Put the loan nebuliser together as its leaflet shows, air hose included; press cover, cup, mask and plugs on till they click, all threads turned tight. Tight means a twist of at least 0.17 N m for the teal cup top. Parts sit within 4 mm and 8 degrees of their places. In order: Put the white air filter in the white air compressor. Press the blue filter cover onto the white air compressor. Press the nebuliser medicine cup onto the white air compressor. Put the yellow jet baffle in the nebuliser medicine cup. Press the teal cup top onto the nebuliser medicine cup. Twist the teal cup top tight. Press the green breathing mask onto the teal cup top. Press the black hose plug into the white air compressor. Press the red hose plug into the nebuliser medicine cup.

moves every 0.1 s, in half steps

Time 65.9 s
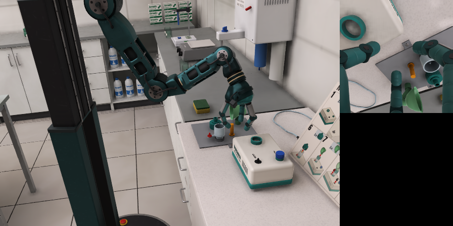C526 R548634492500600500441500581055t500464652i531518652m469518653e480603512

R442510604500488500500
R444512598501488503500
R457522578501490503500
R470532555
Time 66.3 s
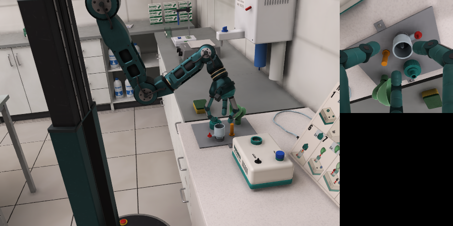C526 R538637510500600499435501576055t500464652i531518652m469518653e468608519

R485532526502496501500
R494524509
R500512500
hold
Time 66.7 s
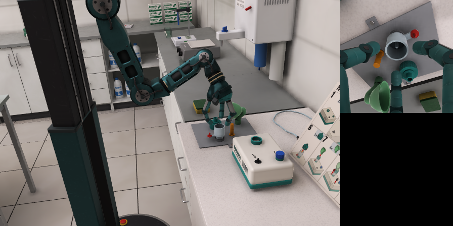C526 R537641512500600500434500575055t500464652i531518652m469518653e465609520

hold
hold
R500512500
R500526500
R500542500
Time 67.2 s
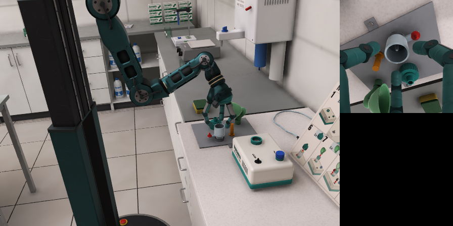C526 R537645512500600500434500575055t500464652i531518652m469518653e464609520

R500544500
R500536500498502499500
R500522500
R499510502500500500500
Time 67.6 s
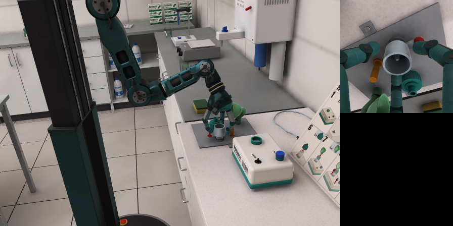C526 R537651512500600500435500576055t500464652i531518652m469518653e462610520

hold
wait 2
Rt500504500i496497500m505497500
hold
Rt500504500i496497500m505497500
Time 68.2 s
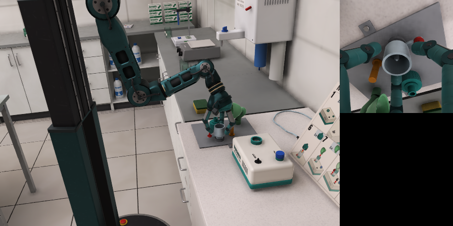C526 R537652512500600500435500576051t500466652i529517653m471517653e462610520

Rt500504500i496497500m505497500
Rt500504500i496497500m505497500
Rt500504500i496497500m505497500
Rt500504500i495497500m505497500
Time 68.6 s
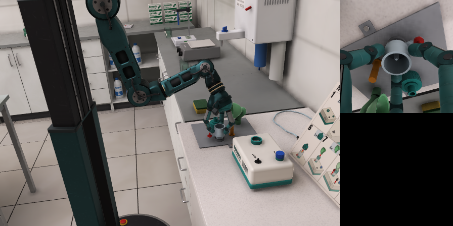C526 R537652512500600500435500576039t500471652i525514653m477514653e462610520

Rt500504500i500500499m500500499
Rt500506498i491495496m510494496
Rt500517492i476486487m525486486
Rt500528485i464479476m536479475
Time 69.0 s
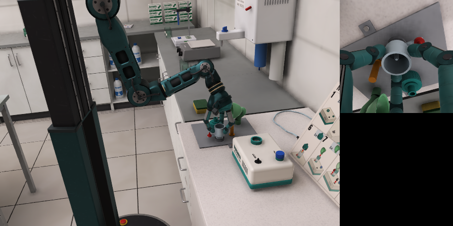C526 R537652512500600500435500576037t500473652i524514652m478513653e462610520

Rt500530483i462478473m538478471
R500492500t500529484m537479472
R500478500m537479473
R504464495
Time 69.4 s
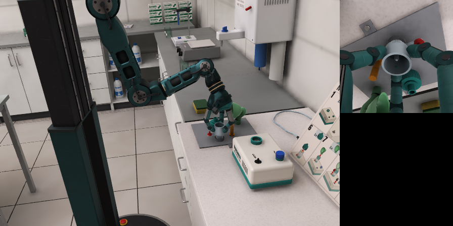C526 R537651512500600500435500576033t500475651i522513652m479512652e462610520

R507456488i464479474
R520452471
R535452449
R545450429
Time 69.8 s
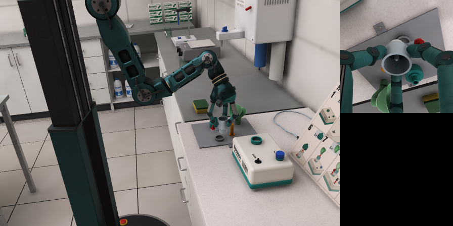C526 R541640506500600500435500576033t500475651i522513652m479512652e468608518

R551448419
R555444414
R555444414
R552446415498502499500
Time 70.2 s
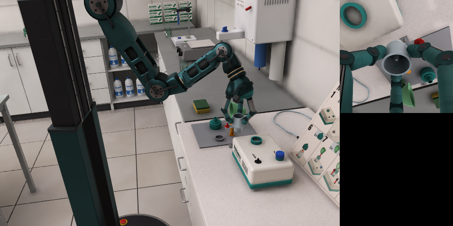C526 R552629489499600500435499576033t500475651i522513652m479512652e483602512

R552446417
R545464428
R534498447
R521522469
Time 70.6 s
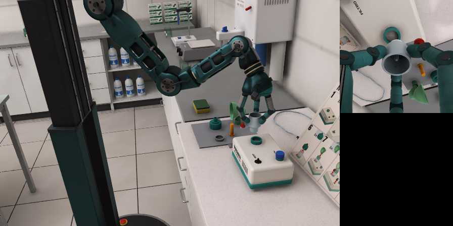C526 R560622475500600500435500576033t500475651i522513652m479512652e493594504

R509524488
R501514498
R499508502
hold
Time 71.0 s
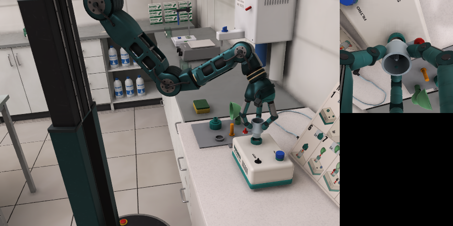C526 R562626473500600500435500576034t500475651i522513652m479512652e492595503

R500500500
hold
R499504502500498500500
R499512502500496500500
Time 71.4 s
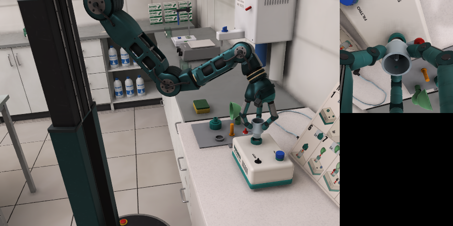C526 R562627473500600499435500576034t500475651i522513652m479512652e492595504

R499518504500496500500
R497520501
R500518500
R500516500
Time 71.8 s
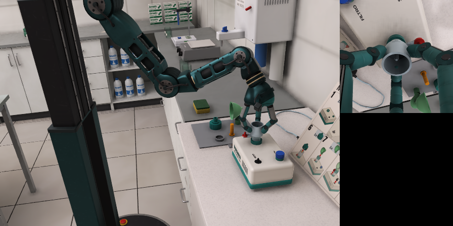C526 R562630473500600499434500575034t500475651i522513652m479512652e491596504

R500510500
hold
hold
hold
R500508500
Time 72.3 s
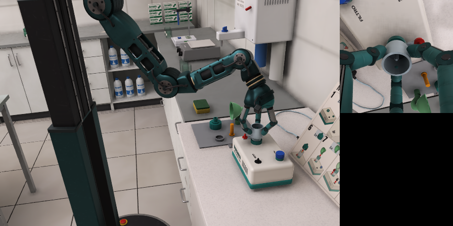C526 R562632473500600499434500575034t500475651i522513652m479512652e490596504

R500516500i463480474m537480473
R498520499i463480474m537480473
R498524499i463480474m537480473
R500526500i463480474m537480473
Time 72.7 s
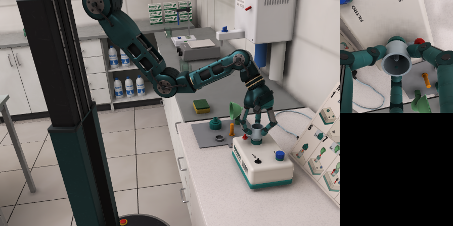C526 R562632473501600499434502575034t500475651i522513651m479512652e490596504

R500524500i463480474m537480473
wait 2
R498512499
R498500499
R500498500
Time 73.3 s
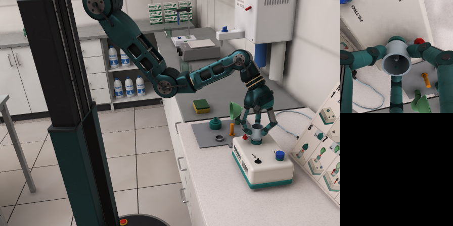C526 R562632473500600499434501575034t500475651i522513651m479512652e490596504

R498496499
R498494499
hold
hold
R498498499t500515494i480488490m521488489
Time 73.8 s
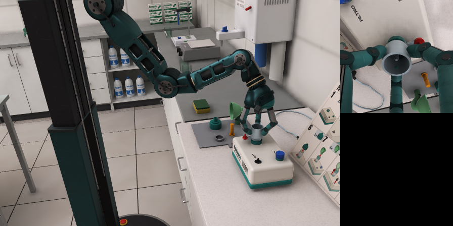C526 R562632473500600500434500575034t500475651i522513652m479512652e490596504

R498500499t500499500i499500500m501500500
Ri501500500m499500500
Rt500499500m499500500
Rt500499500i501501500m499500500
R500498500t500498500i502501500m499501500
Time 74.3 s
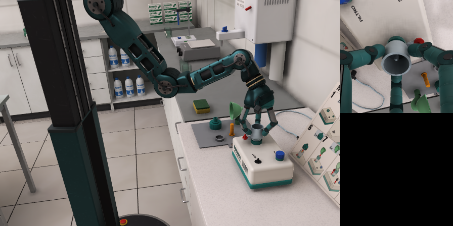C526 R562632473500600499434500575039t500472652i524514652m476514653e490596504

R500484500t500494500i505503500m494503499
R499468504500498500500t500494500m493504499
R495452517500494500500t500497501m496502500
R491450539500488500500
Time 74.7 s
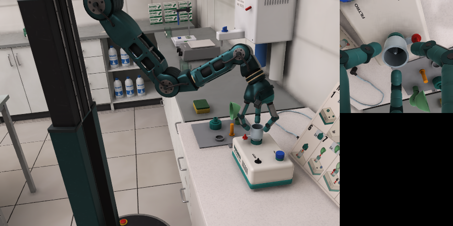C526 R561626474500600499432501574051t500466652i529517652m470517652e491596504

R485470571502482501500
R478498595502476501500
R474512606500472500500
R473516608499472502500
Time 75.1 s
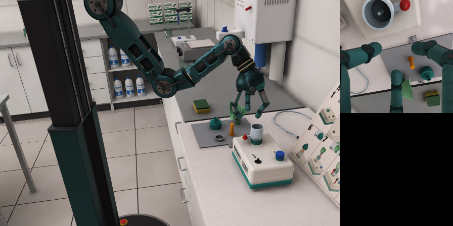C526 R558623489500600500423501564051t500467653i529517652m471517653e487599511

R474518606501472503500
R476522600502474501500
R478540588502476501500t500499500
R482558573502480501500
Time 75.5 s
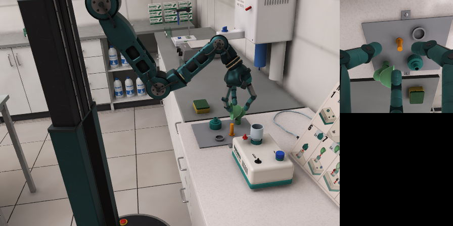C526 R552629512500600499411500546051t500467653i529517652m471517653e479604519

R489564545502488501500
R494558521
R498542506501498498500
R500526500
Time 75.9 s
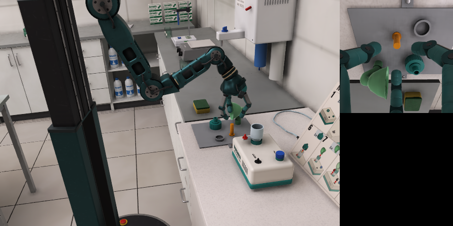C526 R551639519500600500409500541051t500466653i529517652m471517653e473606521

hold
R500502500
hold
hold
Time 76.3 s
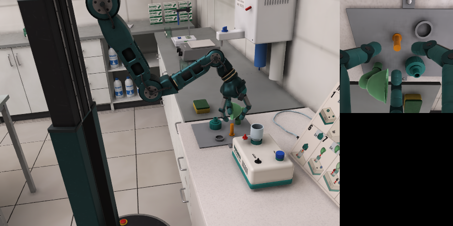C526 R551642519500600500409500541051t500466653i529517652m471517653e473607521

R500508500t500503500i498499500m503498500
R500518500t500509500i493496500m507496500
R500530500t500507500i495497500m505497500
R500536500t500509497i489494496m511494496
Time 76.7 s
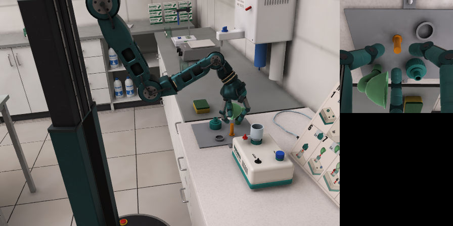C526 R551644519500600500409500541042t500471653i526515652m475515653e472607520

R500534500t500502500i499499500m502499500
R498528499t500503501i497499501m503498501
R498520499500500500500t500502501
R501512498t500501500i499499500m501500500
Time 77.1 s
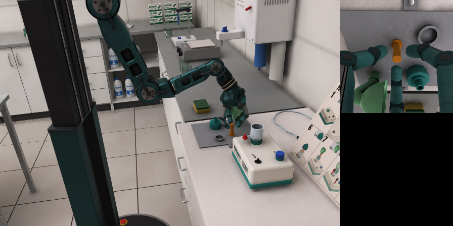C526 R551651519500600500409500541031t500477653i521512652m480512653e470608520

Rt500513495i485491493m516491492
Rt500501500i499499500m501500500
Rt500498501
hold
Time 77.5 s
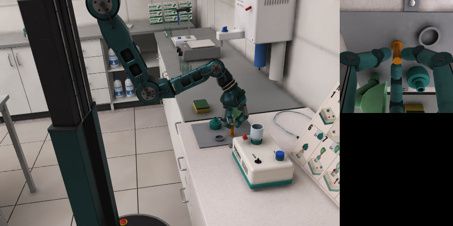C526 R551652518500600500409500541021t500481652i517510651m484509651e470608520

hold
hold
Rt500505500i496498500m504497500
hold
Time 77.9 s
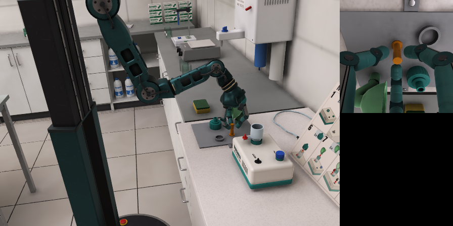C526 R551651518500600500409500541023t500480653i518510652m483510653e470608520

Rt500505500m505497500
Rt500505500i496498500m505497500
Rt500505500i496498500m505497500
Rt500505500i496498500m505497500
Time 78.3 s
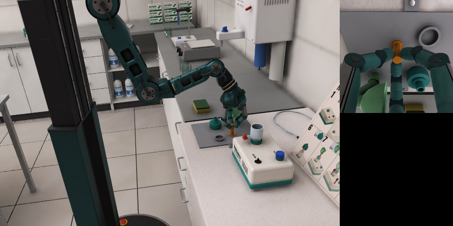C526 R551651518500600500409500541012t500486653i514508653m488507653e470608520

Rt500505500i496498500m505497500
Rt500503498i496498498m505497497
R500502500t500507496i490494494m511494493
Rt500512492i484491489m517491488
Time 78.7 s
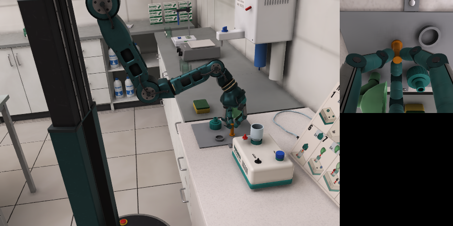C526 R551652518500600500409500541010t500487652i513507652m489506653e470608520

R500492500i484491490
R500476500
R503456488500504500500t500511494
R507436471500508500500
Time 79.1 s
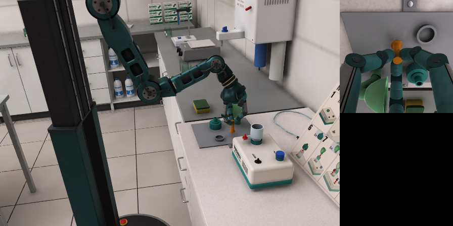C526 R551646517500600500409500542008t500488651i512507652m490506652e471607520

R514426448500514500500
R518426426499520502500
R521426414499524502500
R523426413500524500500
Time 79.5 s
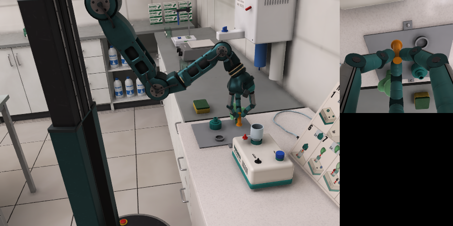C526 R554632504500600500415500553008t500488651i512507652m490506652e480603516

R522426412500524500500
R522428412499524502500
R522428412499524502500
R522428412500524500500
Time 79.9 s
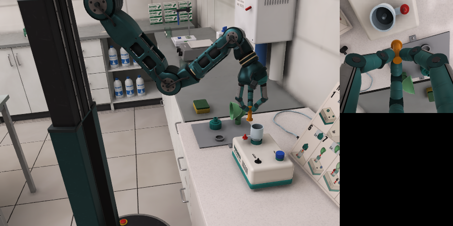C526 R559615484500600500427499568008t500488651i512507652m490506652e492596508

R519448424500522500500
R514484441500516500500
R508512462498510499500
R504520484
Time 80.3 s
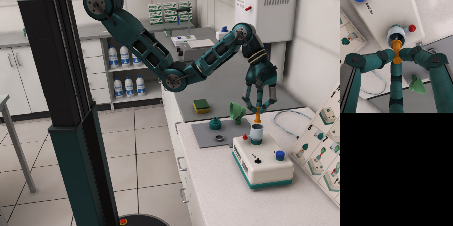C526 R562612473500600500435500576008t500488651i512507652m490506652e498590502

R501516498
hold
hold
R502498501500500500500
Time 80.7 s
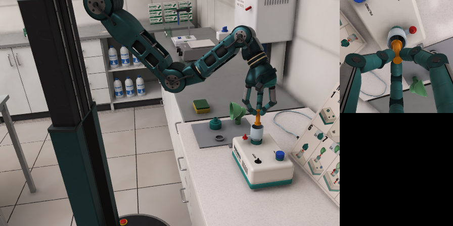C526 R562614473500600500435500576008t500488651i512507652m490506652e497591502

R500500500
R500504500
R501514503501500503500
R501522503
